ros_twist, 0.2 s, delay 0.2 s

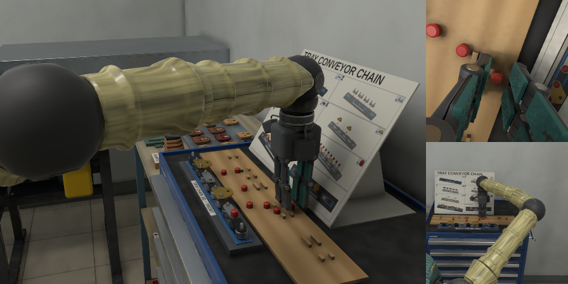R 847 -201 997, 0 0 -100, 99 12 0, 23. Camera 568 -935 1400, 15 92 -35, 99 -17 -1

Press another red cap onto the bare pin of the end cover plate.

twist: {linear: {x: 0.001, y: 0.002, z: -0.001}, angular: {x: 0.00, y: 0.00, z: -0.04}}
gripper: {position: 0.000}
